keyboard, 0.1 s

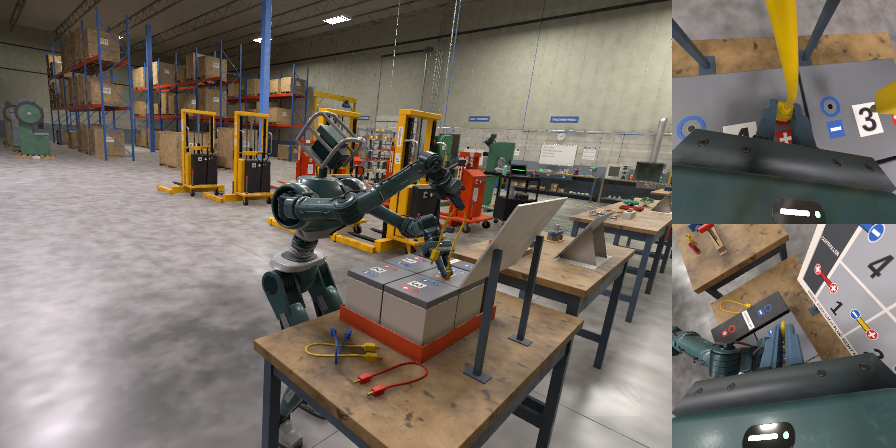R 444 187 1272, 65 70 30, 41 0 -91, 6. L 434 435 1277, 28 73 -62, -92 2 -40, 19. Base. Camera 665, 2 22 98, 100 -7 0

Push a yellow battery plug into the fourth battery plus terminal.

R> x6 L> z28
